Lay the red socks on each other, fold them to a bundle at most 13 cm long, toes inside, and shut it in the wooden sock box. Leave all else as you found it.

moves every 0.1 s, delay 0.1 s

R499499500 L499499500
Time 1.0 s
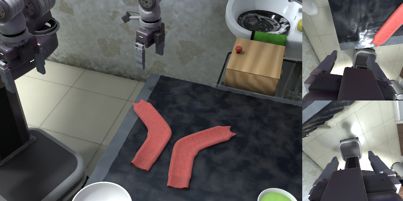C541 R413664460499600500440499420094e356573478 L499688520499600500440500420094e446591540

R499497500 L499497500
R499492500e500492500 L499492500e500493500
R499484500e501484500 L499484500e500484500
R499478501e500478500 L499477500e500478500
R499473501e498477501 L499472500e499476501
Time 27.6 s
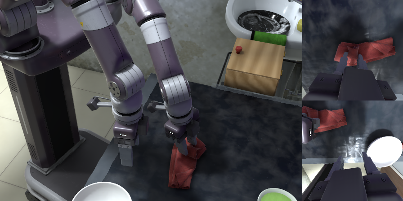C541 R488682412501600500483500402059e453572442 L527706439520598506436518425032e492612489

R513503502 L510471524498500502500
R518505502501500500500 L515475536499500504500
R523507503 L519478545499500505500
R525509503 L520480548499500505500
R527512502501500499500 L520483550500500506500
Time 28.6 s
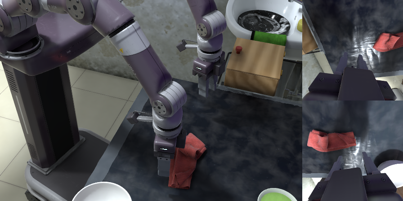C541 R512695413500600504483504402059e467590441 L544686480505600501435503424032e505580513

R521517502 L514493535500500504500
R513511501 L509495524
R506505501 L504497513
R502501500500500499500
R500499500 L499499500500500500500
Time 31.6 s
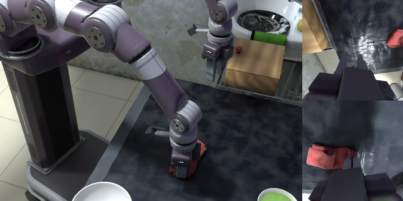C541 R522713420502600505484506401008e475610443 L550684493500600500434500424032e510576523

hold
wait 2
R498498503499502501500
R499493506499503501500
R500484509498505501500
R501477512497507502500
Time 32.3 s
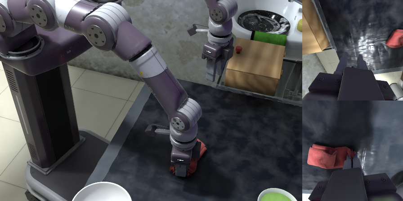C541 R522712421501600505482505402008e476608444 L550684493500600500434500424032e510577523

R502473517496509502500
R503474521496510503500
R504477525495511503500
R506482527494513503500
R509490527494514503500
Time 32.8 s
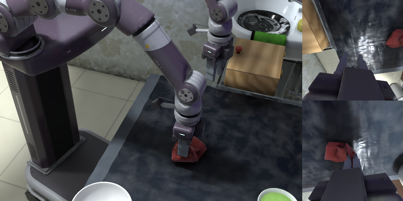C541 R524700430498600497466497406007e476597453 L550684493500600500434500424032e510576523

R513498525494515502500
R514508522494515501500
R514514518494514501500
R512517514495512500500
R510517511496510500496
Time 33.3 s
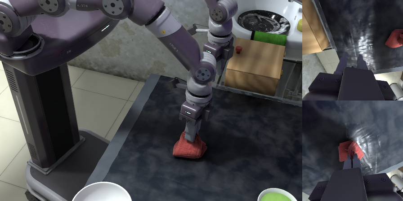C541 R530700442492599487443485419007e482601463 L550684493500600500434500424032e510576523

R506513507497506499500
R504508505498504499515
R503503504499502498500
R502498504499500498521
R502491503499500498500
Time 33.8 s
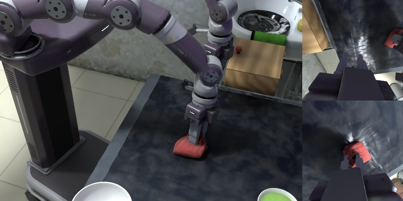C541 R534706446491598483434481427021e484609467 L550684493500600500434500424032e510576523

R501484503500500498507
R497474502502500497500
R492464502504500497515
R485460502508500497500
R481461502511499497507
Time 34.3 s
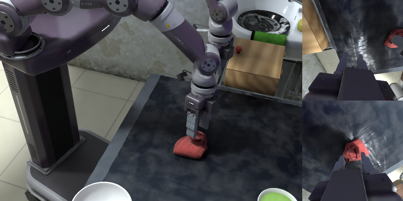C541 R534696447496599484434486427053e482598467 L550684493500600500434500424032e510576523

R482469501511499498500
R486478501509500499500
R492489501
R497496501502500500500
hold
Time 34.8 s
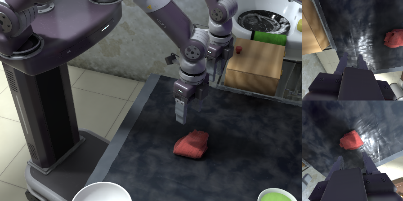C541 R527683448500600500434499425060e474583463 L550684493500600500434500424032e510576523

hold
R498499500
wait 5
B500501501
B500509508
B498523522
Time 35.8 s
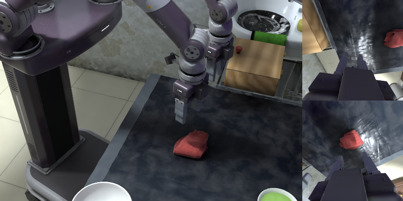C541 R527683448499600500434500425060e474583463 L550684493500600500435500424032e510576523

L501499503 B497538537
B495550548
B495557553
B494556553
B495550548
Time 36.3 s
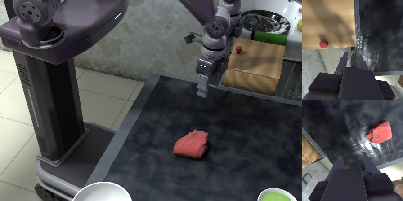C541 R546683481499600500445500417060e491583489 L563684529500600500445500416032e520576553

B496539538
B498524523
hold
hold
hold
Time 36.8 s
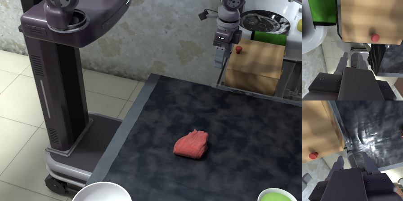C541 R559683512499600499455499411060e504583513 L570684562500600499455499411032e524576580

hold
hold
hold
hold
hold
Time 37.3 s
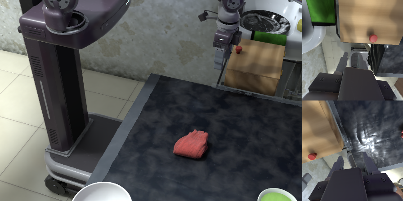C541 R558683511499600500455500411060e503583512 L570684561500600500455500411032e524576579

R495499492500496500500 L500496497500501499500
R491499484500491500500 L501493496499502499500
R486499471500484500500 L501489492499504499500
R481499459500478500500 L502486489499505498503
R477499452500474499500 L504484486499506497500
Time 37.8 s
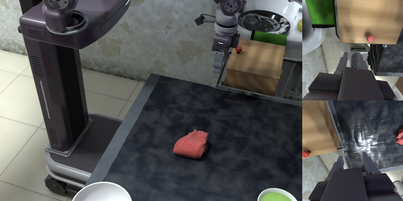C541 R555683504499600500466500406060e502581509 L570681559501600499452499412032e523575579

R475501449500472499510 L504484486498507497500
R475503449499471500500 L504486486498507498500
R475505449499471500518 L504490486498506498505
R476507450499472500500 L505495487498506497500
R476509450499472500511 L504499487498506497504
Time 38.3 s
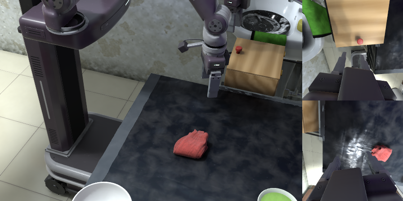C541 R543684478500600501516501401082e496578494 L573674551505600496443499418040e521573577

R476511450499472500500 L504501487498507497500
R477512451499473500500 L504502487498506497500
R477514453499474500500 L504504487498506498500
R479515457499476500500 L504507489499506498500
R484512467499482500500 L503507492499504498500
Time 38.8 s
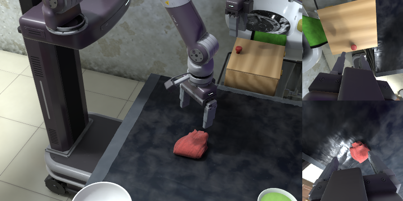C541 R532690453500600501561501421094e491582478 L576676544509599492434500425044e522575575

R490508479499488500500 L501505495499503498500
R495503491499494500500
hold
hold
R500499501499500500500
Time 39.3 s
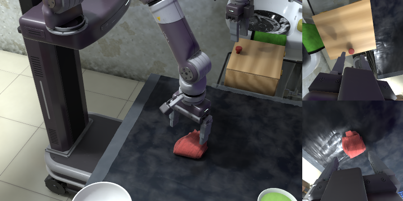C541 R527695442500600501575501434093e489586471 L577678541511599490430501429044e522577573

hold
hold
hold
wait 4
R502509503500499500500 L499499502
R507527507500497500500
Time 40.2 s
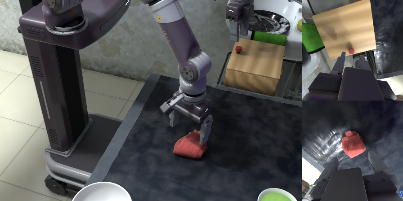C541 R527695442500600500575500434093e490586472 L577678541511599490430501428044e522577573

R509538510500496500500
R509537510500496500500
R506528507499496499500
R502519504499496499500 L499499501
R500511501500497499500
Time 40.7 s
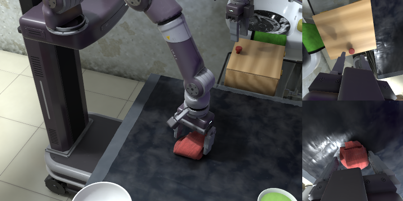C541 R531711446499600500579501439094e496599471 L577678542511599490430501428044e522577573

R499506501
R499504500
R499503500
R499502500499500500482
hold
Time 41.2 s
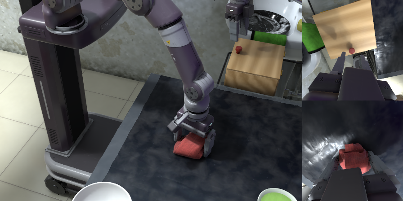C541 R531713446500600500581500441093e496602471 L577678542511599490430501428044e523577573

R498501499500500499470
R498501498
R498501498500500499490
R497502497499500500490
R497501497499500500490
